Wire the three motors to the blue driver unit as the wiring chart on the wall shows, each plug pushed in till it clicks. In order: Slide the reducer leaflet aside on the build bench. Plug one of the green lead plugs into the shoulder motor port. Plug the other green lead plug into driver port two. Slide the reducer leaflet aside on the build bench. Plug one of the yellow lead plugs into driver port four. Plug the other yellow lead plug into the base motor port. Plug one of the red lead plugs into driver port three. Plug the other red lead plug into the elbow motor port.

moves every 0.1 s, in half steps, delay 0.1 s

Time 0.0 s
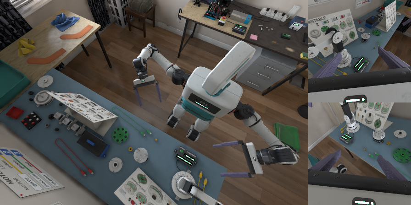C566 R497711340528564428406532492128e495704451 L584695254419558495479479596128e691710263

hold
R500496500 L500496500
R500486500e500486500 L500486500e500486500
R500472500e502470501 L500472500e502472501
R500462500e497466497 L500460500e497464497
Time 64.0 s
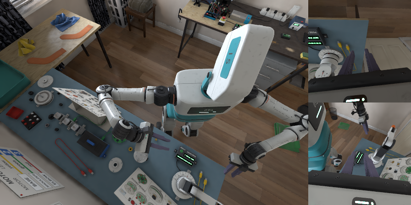C566 R520683271576564487483500401030e434672337 L618742236484589458594500465036e697674297

hold
hold
hold
hold
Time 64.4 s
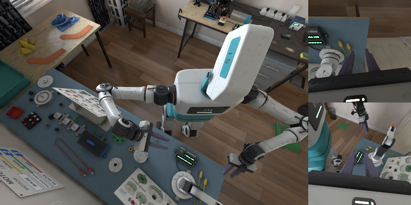C566 R520683271575564486482500402030e434672339 L618742235484589458594500465036e696674296

R506506500499498502506 L493506495503500499500
R512514502499494504500 L486514491508500496500
R521524501499488508500 L474526484515500495500
R531534503500482513500 L462534477520500492500
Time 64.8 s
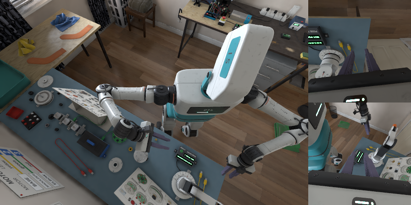C566 R521685271574566488485499401030e434672337 L615744234485591461594500465036e694674293

R541544505498478516500 L451544471524500492500
R547550505497476518500 L444548466527500491500
R547554505497474520500 L443550464528500489500
R547554505497474520500 L445550465528500489500
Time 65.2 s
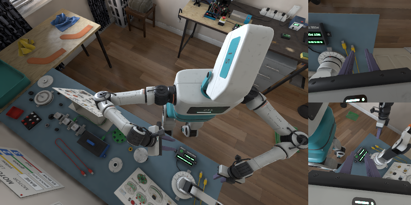C566 R531695272566575500503497400036e435669324 L604754227492598480594500465036e678676278

R547554505497474518500 L451544471525500490500
R547554505497474518500 L460534476520500492500
R548552503497474520500 L473522481513500494500
R546550502496474518500e548486416 L485514488507498498500
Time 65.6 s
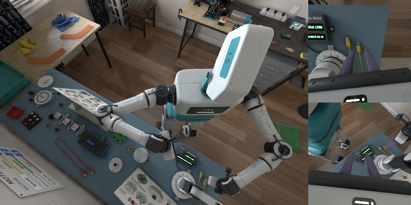C566 R541707273553584511524498403036e440667305 L594763222499600498594500465036e656681267

R539544504496478516500 L496508494503498499500
R533536504497482514500
R523526500498486510500 L498498499
R513516499498492506500
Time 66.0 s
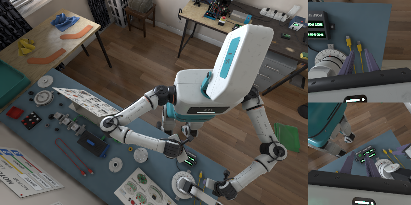C566 R550717274540590517539500408036e451665288 L593764221500600501594500465036e651682265

R506508500
hold
hold
hold
L502508501500500500497
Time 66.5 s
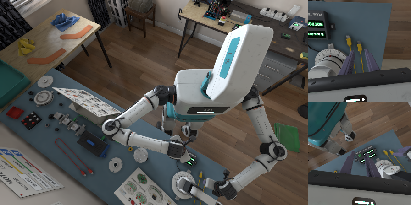C566 R551718273538591517541500409036e454665284 L593764221500600500594500465036e651682265

L502520501500502500497
L502534501
L501540498499500502500
L500540500
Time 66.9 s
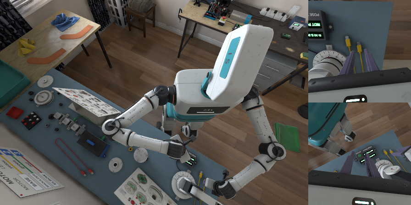C566 R551718273539591517541500409036e453665285 L593768221500600500594500465033e651684265

L500536500
L500528500
L500520500
L500510500
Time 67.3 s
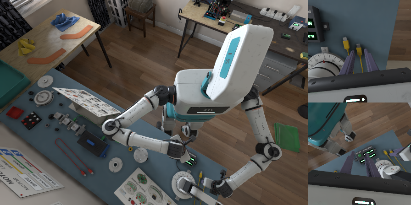C566 R551718273539591517541500409036e453665285 L593776221500600500594501465033e650688266

hold
hold
L500500500500500500467
hold
hold
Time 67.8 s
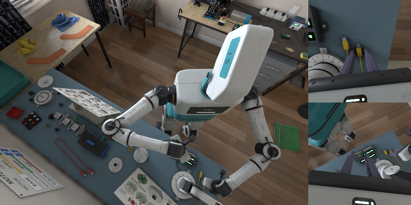C566 R551718273539591517541500409036e453665285 L593777221499600500594500465033e650689266

hold
hold
hold
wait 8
R504508495499496502500 L503496503
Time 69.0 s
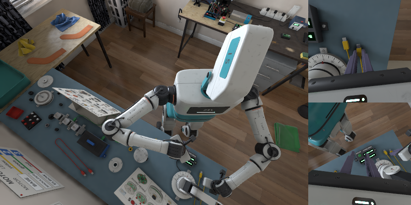C566 R551718273539591517541500409036e453665285 L593777221499600500594500465015e650689266

R511518487497492503500 L507490509
R521532478495486507500 L515480518500498500500
R529546468491480512500 L523470525500494500500
R536558460489474513500 L533460532500490500500
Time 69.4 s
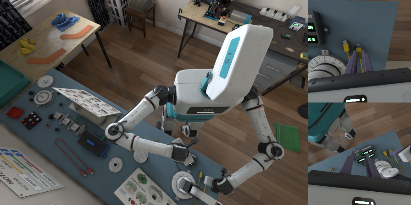C566 R554723270534592518549499413036e458666280 L595774224500600499594500466015e653688267

R540566455486470514500 L545456534503484499500
R540568451486470514500 L559456530503476499500
R542568451486470514500 L569458526502472501500
R542566451486470514500e582510462 L579462517502472501500
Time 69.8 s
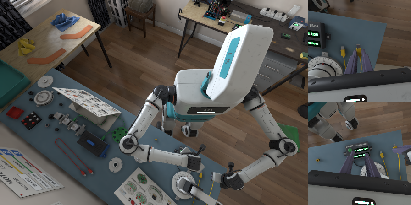C566 R562738260520597516567498426036e474669268 L606765230500600499598500480015e666682270

R542564450486472514500 L587468507503472499500
R540558449485474512500 L591474496501472498500
R540550451486476510500 L591482489501476498500
R540542451489478507500 L582486486500480500500
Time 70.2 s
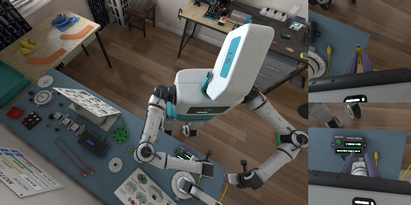C566 R571751249507599509582500442036e493673260 L626758231500600500600500501015e680678279

R540536451490480503500 L570492483500482500500
R540534451490480503500 L552496487501488498500
R537530452492480504500 L533498493501492498500
R535526458493484502500 L514498497
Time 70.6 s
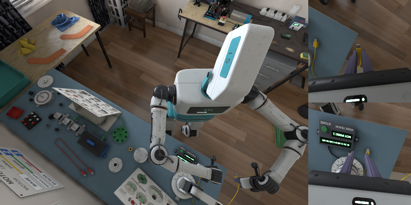C566 R580759238502600504590500456036e507676258 L639756228500600500599500512015e686677284

R530524464493486502500 L505500498
R521516473493490502500
R513510483496494500500
hold
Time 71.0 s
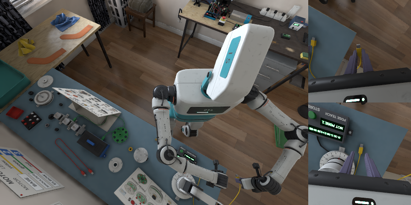C566 R586764231500600500594500465036e518679259 L641756227500600500599500514015e687677285

hold
hold
R500508500
R500520500
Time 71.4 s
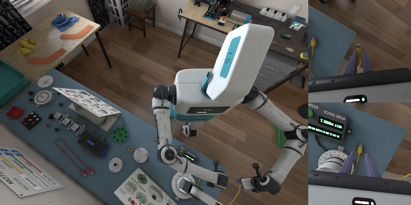C566 R586764231500600500594500465036e518680259 L640756227500600500599500513015e687677285

R500532500500502500500
R502540501
R502542501501502498500
R500536500
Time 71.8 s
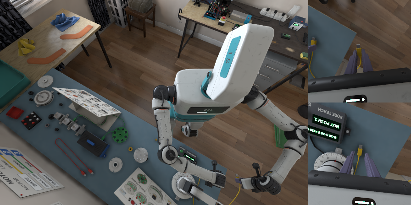C566 R586772231500600500593500464036e519683259 L640756227500600500599500513015e687677285

R500526500
R500518500
R500510500
hold
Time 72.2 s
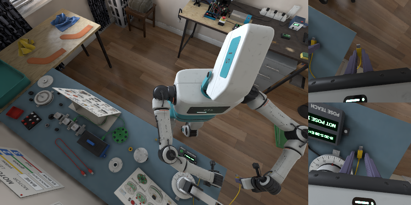C566 R586777231500600500593500464036e520687260 L640756227500600500599500513015e687677285

hold
R500500500500500500464
hold
hold
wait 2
